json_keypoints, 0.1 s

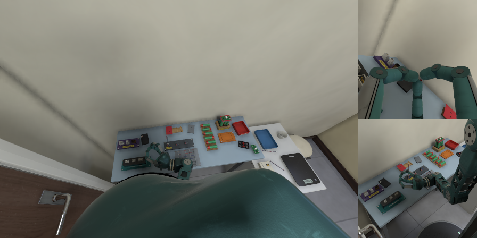R 438 -75 114, 98 19 9, 20 -98 1, 7, tips 0 -7 135, 12 7 136, -12 7 137. Base. Head -35 55. Camera 89 -41 824, 47 -33 -82, -57 -82 0
{"arm": {"points": [320.7, -98.7, 102.5, 435.2, -62.0, 113.5, 440.5, -88.6, 113.6], "thumb": [0.0, -7.0, 135.2], "index": [12.5, 7.2, 136.2], "middle": [-12.3, 7.1, 136.8]}, "base": [0.0, 0.0, 0.000], "head": [-0.610, 0.960]}

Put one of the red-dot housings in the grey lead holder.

{"arm": {"points": [313.9, -94.9, 100.8, 431.4, -72.7, 115.1, 433.8, -92.4, 112.3], "thumb": [0.0, -6.8, 135.1], "index": [9.5, 5.2, 134.2], "middle": [-9.4, 5.2, 135.1]}}
